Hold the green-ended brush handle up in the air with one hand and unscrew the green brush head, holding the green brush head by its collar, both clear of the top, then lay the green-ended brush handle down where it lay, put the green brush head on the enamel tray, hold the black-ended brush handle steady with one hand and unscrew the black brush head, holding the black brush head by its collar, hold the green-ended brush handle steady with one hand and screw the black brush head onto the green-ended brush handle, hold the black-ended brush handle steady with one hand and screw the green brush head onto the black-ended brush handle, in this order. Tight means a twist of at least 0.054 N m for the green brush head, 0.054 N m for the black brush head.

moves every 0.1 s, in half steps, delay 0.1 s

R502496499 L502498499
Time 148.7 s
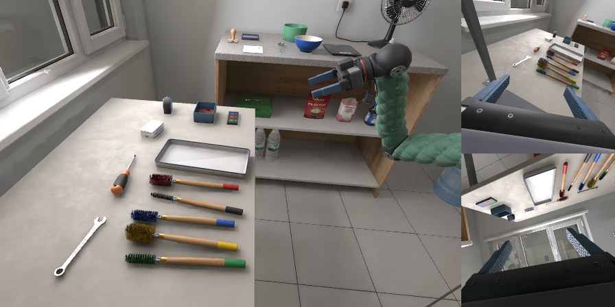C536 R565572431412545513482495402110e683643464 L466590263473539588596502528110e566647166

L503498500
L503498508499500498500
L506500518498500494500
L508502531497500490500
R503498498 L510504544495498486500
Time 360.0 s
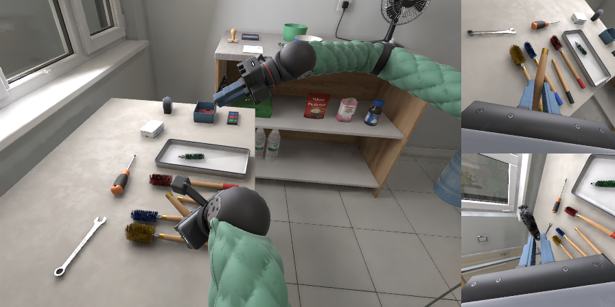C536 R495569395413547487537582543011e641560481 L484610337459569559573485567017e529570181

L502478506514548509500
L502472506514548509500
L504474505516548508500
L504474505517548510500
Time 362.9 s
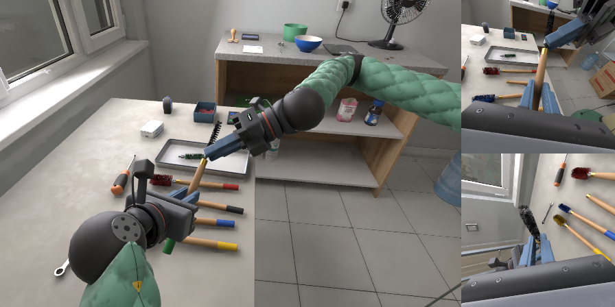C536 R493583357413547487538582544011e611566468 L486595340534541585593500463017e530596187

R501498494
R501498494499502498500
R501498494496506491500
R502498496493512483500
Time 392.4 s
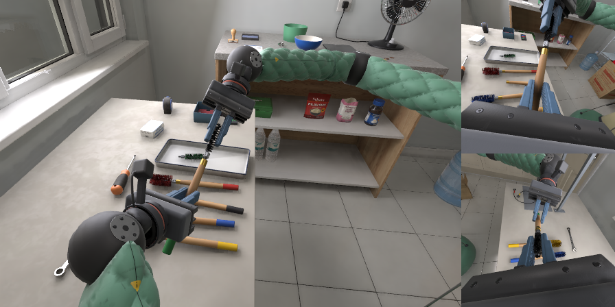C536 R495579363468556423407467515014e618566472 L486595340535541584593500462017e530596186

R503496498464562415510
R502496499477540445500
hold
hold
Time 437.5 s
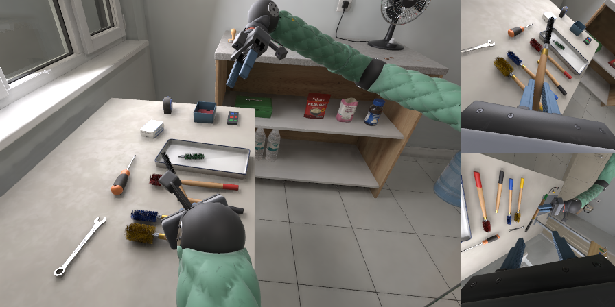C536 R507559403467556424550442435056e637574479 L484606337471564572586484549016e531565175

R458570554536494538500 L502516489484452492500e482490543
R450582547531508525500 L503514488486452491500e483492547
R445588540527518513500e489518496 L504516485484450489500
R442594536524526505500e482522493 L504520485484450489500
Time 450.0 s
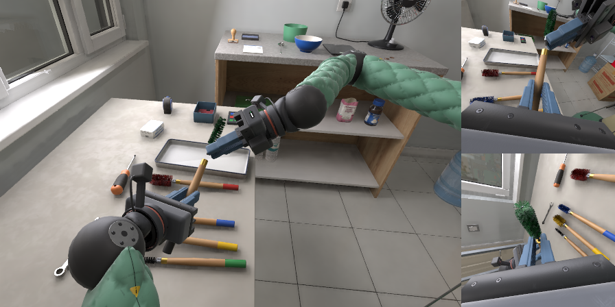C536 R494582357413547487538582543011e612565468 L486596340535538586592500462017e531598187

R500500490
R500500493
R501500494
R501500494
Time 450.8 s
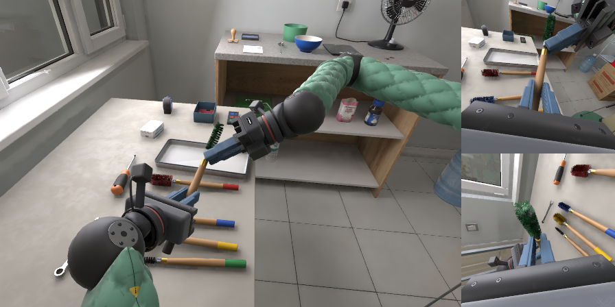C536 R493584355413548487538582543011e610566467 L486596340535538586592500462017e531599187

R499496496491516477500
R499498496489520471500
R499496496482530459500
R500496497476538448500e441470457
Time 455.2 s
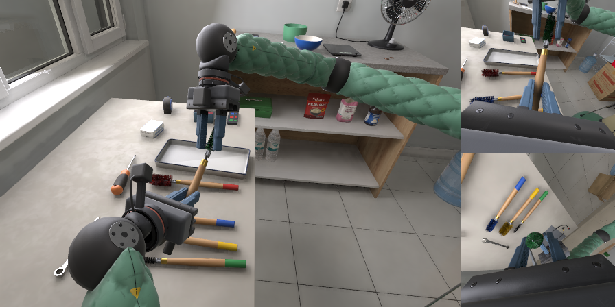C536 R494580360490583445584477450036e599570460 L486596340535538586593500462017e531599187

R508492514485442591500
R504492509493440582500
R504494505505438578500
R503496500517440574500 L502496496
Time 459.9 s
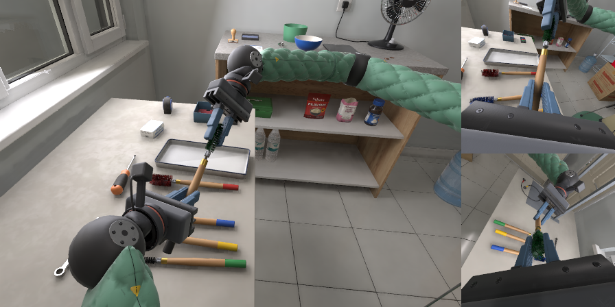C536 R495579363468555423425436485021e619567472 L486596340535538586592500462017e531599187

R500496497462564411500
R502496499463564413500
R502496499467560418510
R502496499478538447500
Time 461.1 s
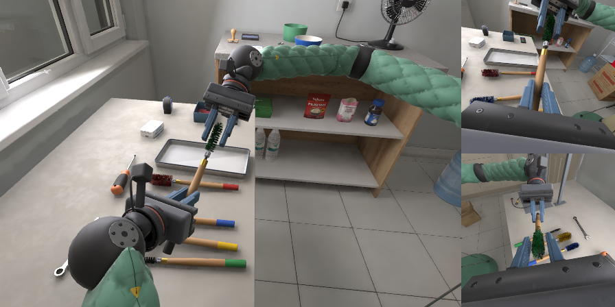C536 R495579363468556423405476522031e619562472 L486596340535538586592500462017e531599187

R502496496541434592500
R502496496540432595500e484534492
R502498496541434592500
R502496496539434590500
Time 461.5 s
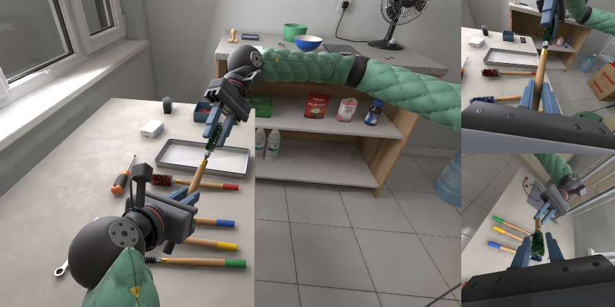C536 R495579363468556423445423467031e618569472 L486596340535538586592500462017e531599187

R503496498538436589500
R502498499538436589500
R502498499537436587500
R500496497538434589500
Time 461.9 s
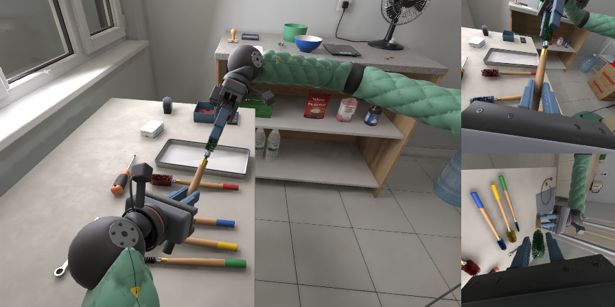C536 R495579363468556423521426437031e617576471 L486596340535538586592500462017e531600187

R500496497538434591500e482536486
R502498496538434591500
R503498498538436589500
R503498498537438587500
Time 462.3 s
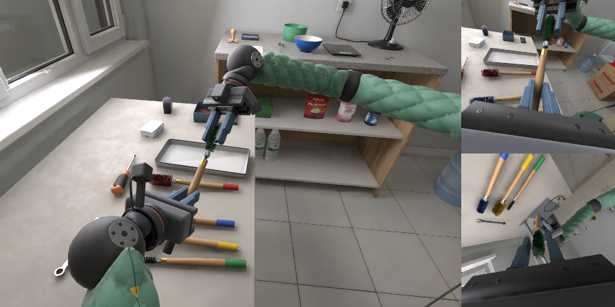C536 R495579363468555423584478450031e616583469 L486595340535538586592500462017e531599187

R500496497539436590500e486530488
R502496496538436589500
R502494496538436589500
R502498496538436589500
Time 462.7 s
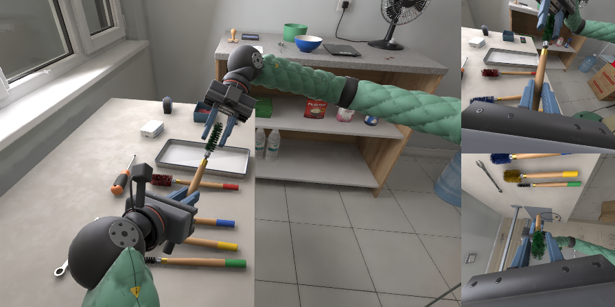C536 R495579363468555423589544495031e615588468 L486596340535538586592500462017e531599187

R500498497539436586500
R502498499540434588500e484528485
R502496499538436589500
R503496498539434590500
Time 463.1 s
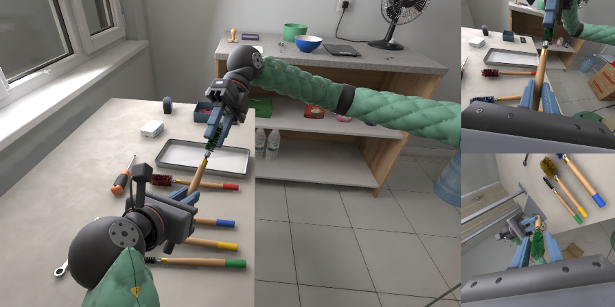C536 R495579363468556423538581544031e613594466 L486596340535538586592500462017e531599187

R502496496539434590500
R500496497535442581485
R500498497521464549500
hold
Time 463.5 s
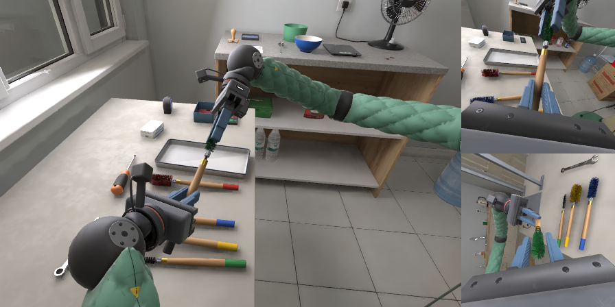C536 R495579363468556423463567564028e612600463 L486596340535538586592500462017e531599187

hold
hold
R503498498500500500493
hold
R503498498500500500504
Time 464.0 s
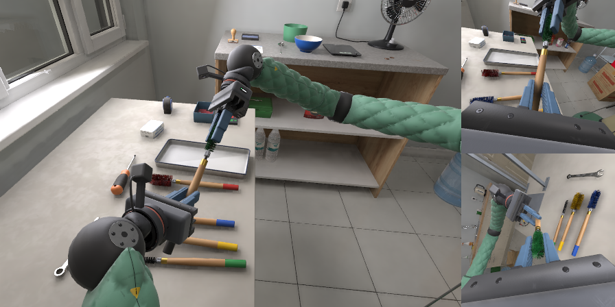C536 R495579363468556423454561564021e611600463 L486596340535537586592500462017e531599187

R500496497
hold
hold
hold
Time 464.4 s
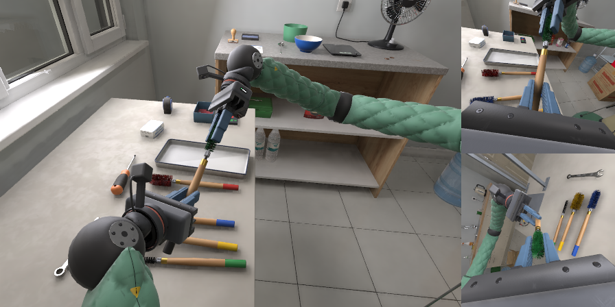C536 R495579363468556423454561564021e611600463 L486596340535537586593500462017e531599187

R503496498485526466500e494490499
R503496498471552430500
R503496498463562413500
R502498496463564413500
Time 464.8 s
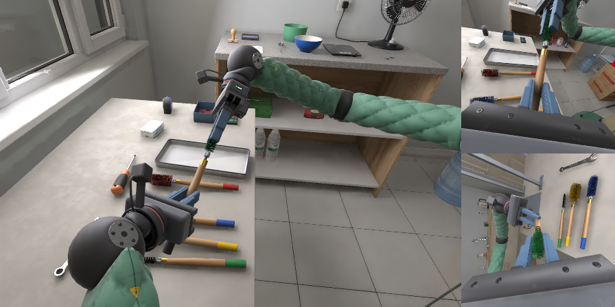C536 R495579363468556423482576563021e612598464 L486596340535537586592500462017e531599187

R500498497462564411500e498478504
R500496497462564411500
R503496498462566411500
R502496496462566411500
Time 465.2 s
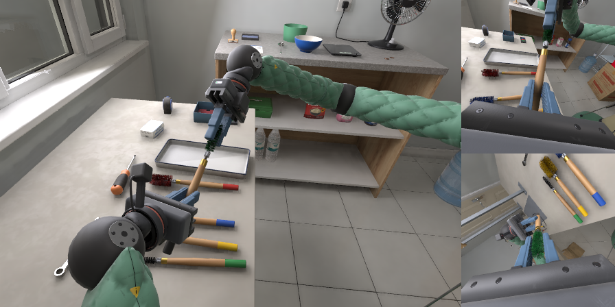C536 R495579363469556423556576532021e613593466 L486596340535538586593500462017e531599187

R500496497463564413500
R500496497462564411500e498476504
R502496496462566411500
R503496498462566411500
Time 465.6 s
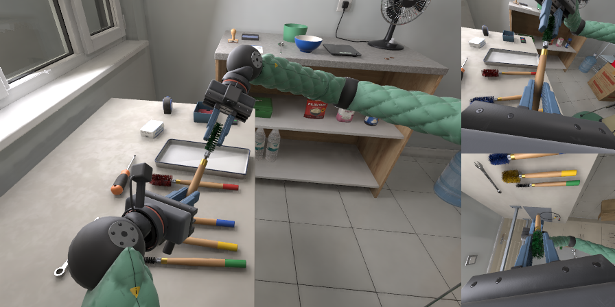C536 R495579363468556423594527481021e615587468 L486596340535538586592500462017e531599187

R502496499463564413500
R502498499463564413500
R500498497463564413500e496476501
R502496496463564413500
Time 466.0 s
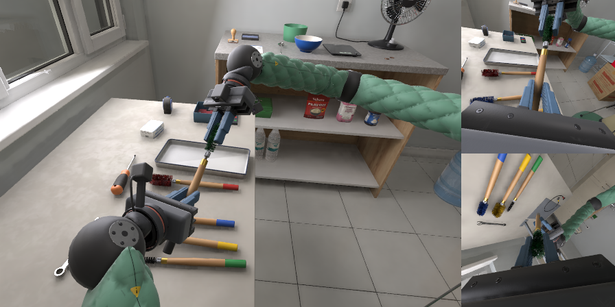C536 R495579363468556423570459442021e616582470 L486596340535538586592500462017e531599187

R502496496463564413500
R502496496462566411500e494474499
R500496497462564411500
R502496499461566410500
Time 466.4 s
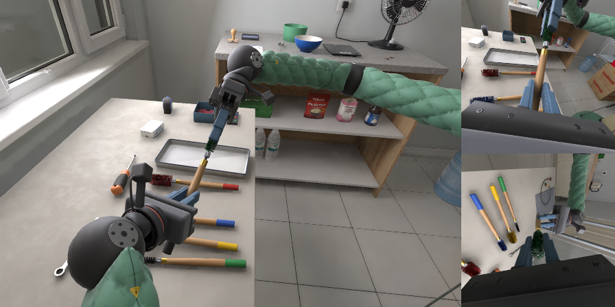C536 R495579363468555423500419441021e617575471 L486596340535538586592500462017e531599187

R502498499462566409500e494468499 Le498508511
R502496496461568407500
R502496496461570407500
R502496496461570407500
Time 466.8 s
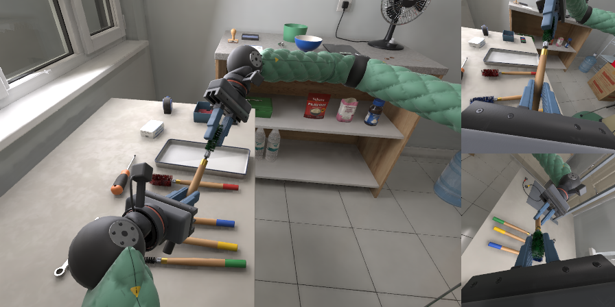C536 R495579363468555423429433481021e618568472 L486596340535538586592500462017e531599187

R500498497460568405500
R500498497459568408500
R500498497463562416510e494464495
R502496499479538448500
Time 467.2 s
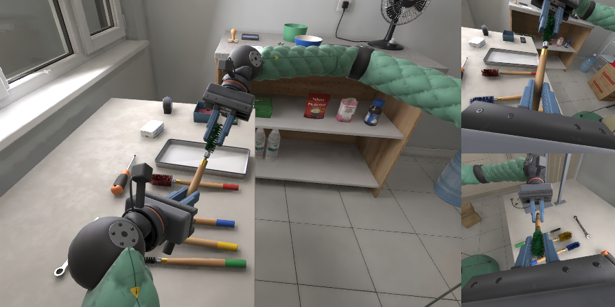C536 R495579363468556423407495535021e619561472 L486596340535538586592500462017e531599187

hold
hold
hold
hold
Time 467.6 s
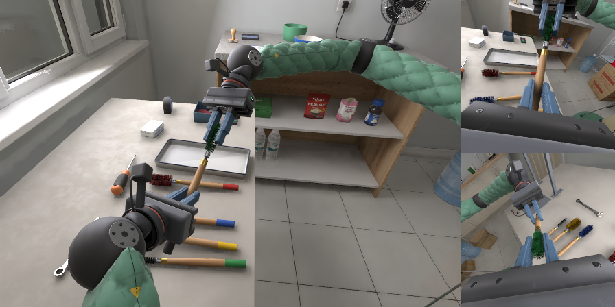C536 R495579363468556423415520549022e620556472 L486596340535538586593500462017e531600187

R502496496504494509500
R502496496518470541500
R502496496532448573500
R502496499538436589500
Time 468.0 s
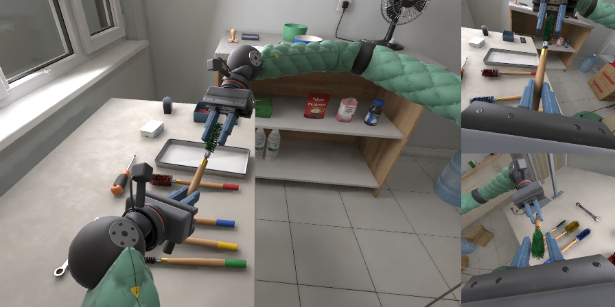C536 R495579363468556423410507542031e620558472 L486596340535538586592500462017e531600187

R502498499539434590500
R502498496539432593500
R502496496538434591500
R502496496539434590500
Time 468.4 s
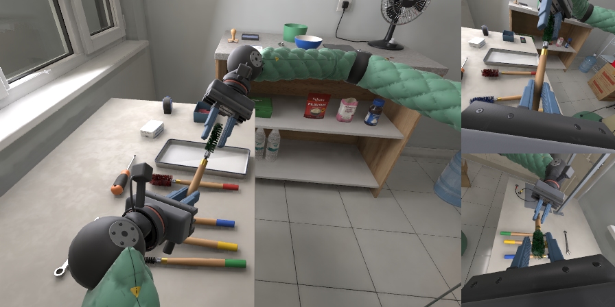C536 R495579363468556423419442492031e619566472 L486596340535538586592500462017e531600187

R503496498539434590500e483534490
R500496497538436589500
R502496499537436590500
R503498498537436587500
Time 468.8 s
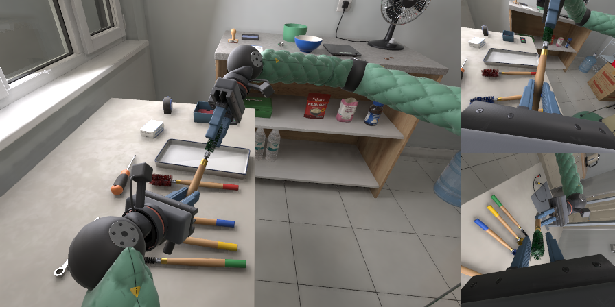C536 R495579363468556423484417447031e617573471 L486596340535538586592500462017e531600187

R502498499538436589500
R500496497538436589500
R502496496538436589500e483530487
R502496496538436589500
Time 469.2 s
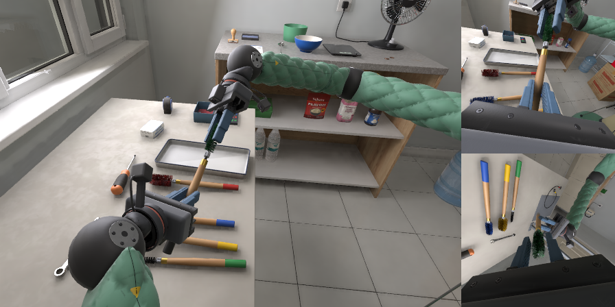C536 R495579363468556423558447438031e616581470 L486596340535538586592500462017e531600187

R502496496538436589500
R502498496538434589500
R502498499538434589500
R502496499537434590500e484532485
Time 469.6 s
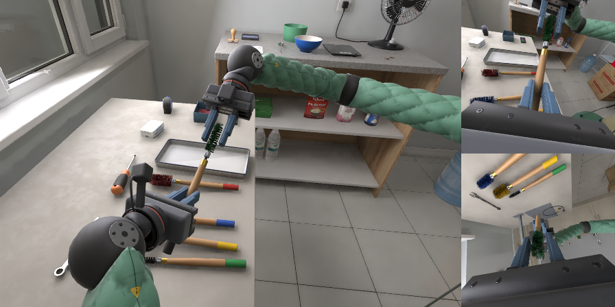C536 R495579363468556423594512469031e615586468 L486596340535538586592500462017e531599187

R500496497538436589500
R502496496538438589500
R502498496537436587500
R502498499537436587500
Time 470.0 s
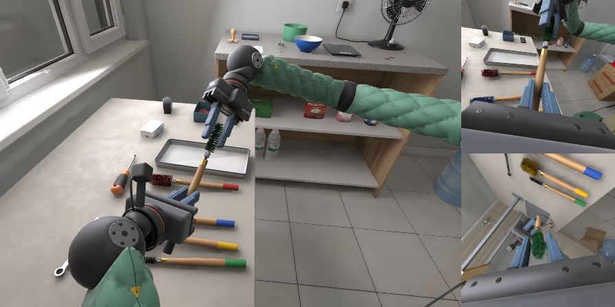C536 R495579363468556423569569522031e614592467 L486596340535538586592500462017e531599187

R500496497538434589500e483528483
R502498496538436589500
R503496498539436590500
R503496498535442581485
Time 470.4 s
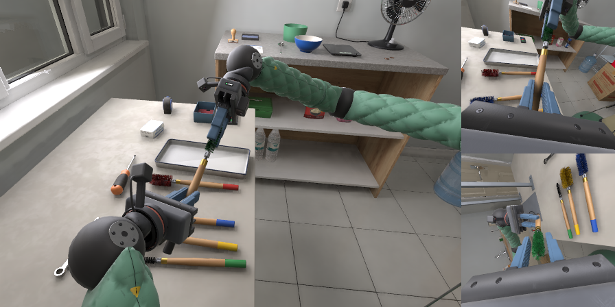C536 R495579363468556423498580559031e612597464 L486596340535538586592500462017e531599187

R502496499521464549500
hold
hold
R502496496
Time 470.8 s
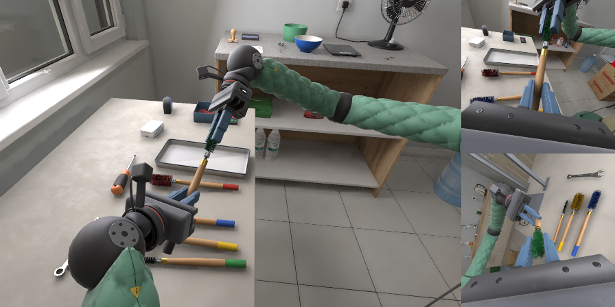C536 R495579363468556423453561564021e611601463 L486596340535538586593500462017e531599187

hold
R502496496500500500493
hold
R500498497500500500504
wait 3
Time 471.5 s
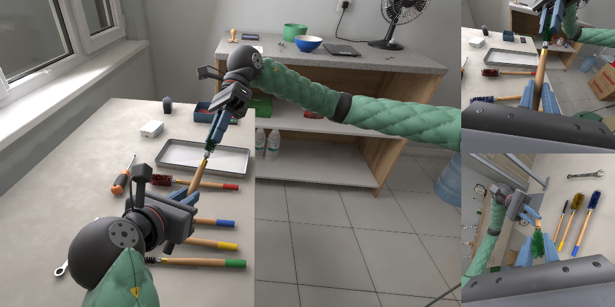C536 R495579363468556423453561564021e611601463 L486596340535538586593500462017e531599187

hold
R502496496485526466500
R502496496471552430500e499480506
R502496496462564411500
R502496499463564413500
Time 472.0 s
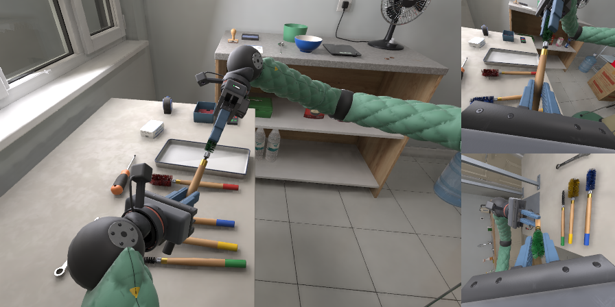C536 R495579363468556423491579561021e612598464 L486596340535538586592500462017e531599187

R502498499462564411500
R500496497463564413500
R502496496463564413500e498478504
R502496496462564411500
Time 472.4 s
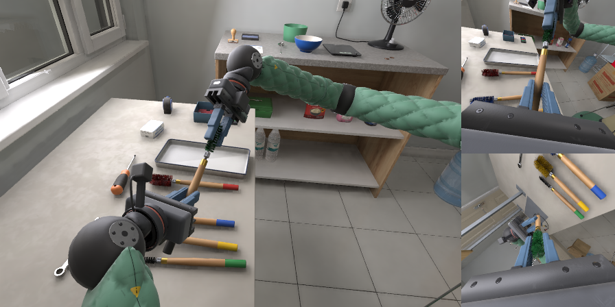C536 R495579363468556423564572526021e613594466 L486596340535538586592500462017e531599187

R503498498463564413500
R500498497462566411500
R500496497463564413500e498474504
R500496497463564413500
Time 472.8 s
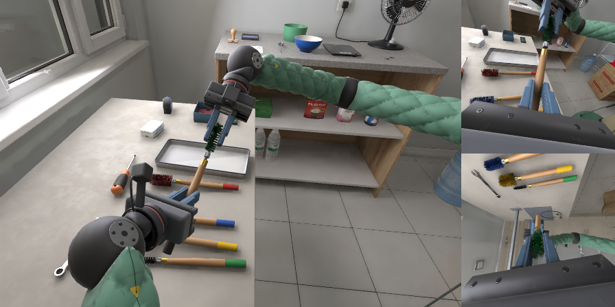C536 R495579363468556423595518474021e615588468 L486596340535538586592500462017e531599187

R502496496463564413500
R502498496462564411500
R502498499462566411500
R500496497463564413500
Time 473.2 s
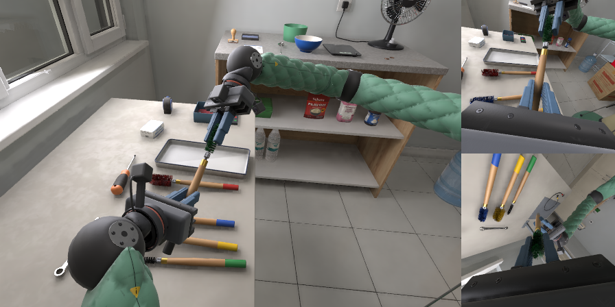C536 R495579363468555423563452439021e616582470 L486596340535538585592500462017e531599187

R502496496463564413500e496470501
R502496496462564411500
R502496496463564413500 L502496499
R500498497462566409500
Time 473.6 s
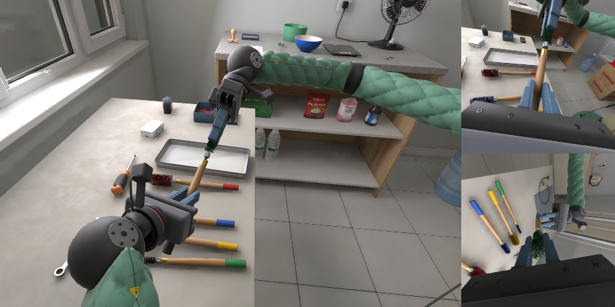C536 R495579363468555423490417445021e617575471 L486596340535538586592500462017e531599187

R500498497462566409500
R503498498461568407500
R502496496461568407500e494466499
R502496496461566410500
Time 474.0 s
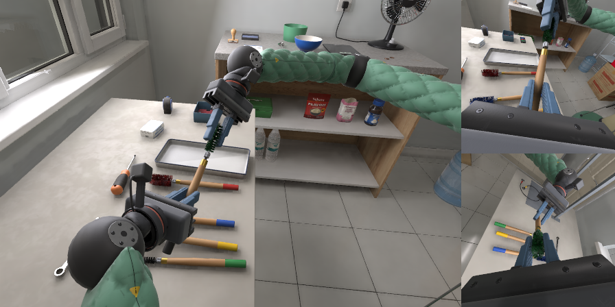C536 R495579363468556423422438488021e618569472 L486596340536538586592500462017e531600187

R502496496460568405500
R502498496461566407500
R500496497465562416510
R500496497479538448500
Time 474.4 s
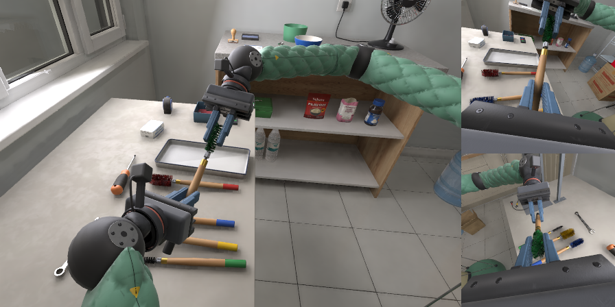C536 R495579363468556423409503540021e619561472 L486596340535538586592500462017e531599187

R503498498491514482500
R502498499
R502498499504494509500
R500496497518470541500
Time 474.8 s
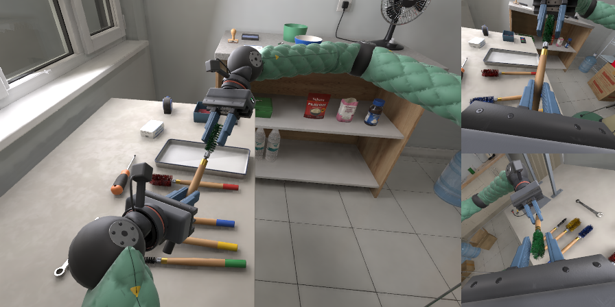C536 R495579363468556423415519549031e620558472 L486596340535538586592500462017e531599187

R502496496532446573500e486532495
R503496498538436589500
R503496498541434592500
R500496497539432593500
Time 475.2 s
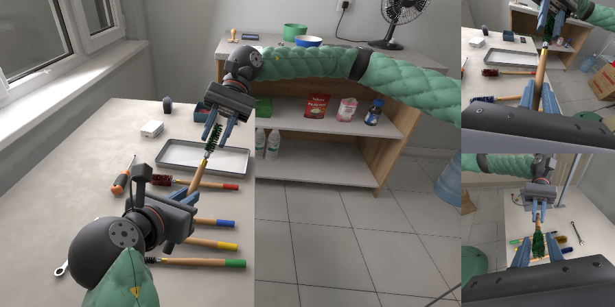C536 R495579363468556423407465513031e619563472 L486596340535538586592500462017e531600187

R500496497539432593500
R500498497539434590500
R502496496539434590500e487536492
R502496496538436589500
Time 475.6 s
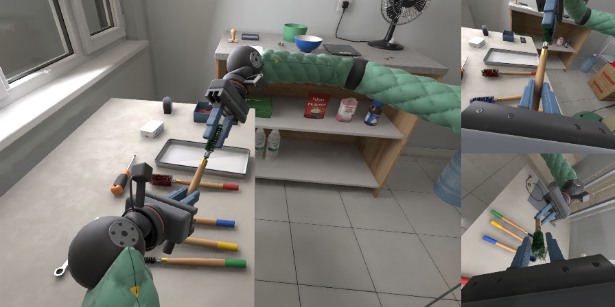C536 R495579363468556423455420461031e618571471 L486596340535538586592500462017e531599187

R503496498538436591500
R503498498538434591500
R502498499537436587500
R500498497539436590500e483534487
